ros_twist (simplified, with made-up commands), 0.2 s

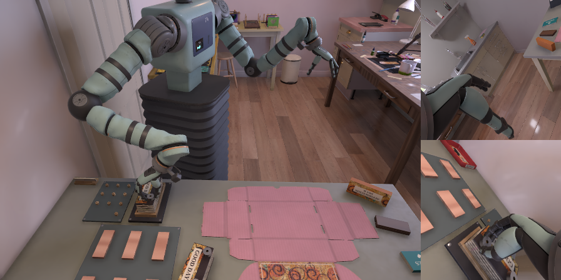R 98 -510 899, 0 0 -100, -87 -49 0, 18, tips 12 24 104, 20 54 106, 5 54 105. L 524 184 1116, 0 0 -100, -100 0 0, 81, tips 13 10 103, 18 -89 104, 3 -90 105. Base. Camera 525 -971 1519, -34 75 -57, 92 40 -3

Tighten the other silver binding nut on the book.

right_twist: {linear: {x: 0.000, y: -0.002, z: -0.002}, angular: {x: 0.00, y: 0.00, z: -1.84}}
right_gripper: {position: 0.001}
right_thumb: {thumb_x: 0.002, thumb_y: 0.019, thumb_z: -0.006}
right_index: {index_x: -0.002, index_y: -0.011, index_z: -0.004}
right_middle: {middle_x: 0.000, middle_y: -0.006, middle_z: -0.003}
left_twist: {linear: {x: 0.000, y: 0.000, z: 0.000}, angular: {x: 0.00, y: 0.00, z: 0.00}}
left_gripper: {position: 0.081}
left_thumb: {thumb_x: 0.000, thumb_y: 0.000, thumb_z: 0.000}
left_index: {index_x: 0.000, index_y: 0.000, index_z: 0.000}
left_middle: {middle_x: 0.000, middle_y: 0.000, middle_z: 0.000}
cmd_vel: {linear: {x: 0.000, y: 0.000}, angular: {z: 0.00}}
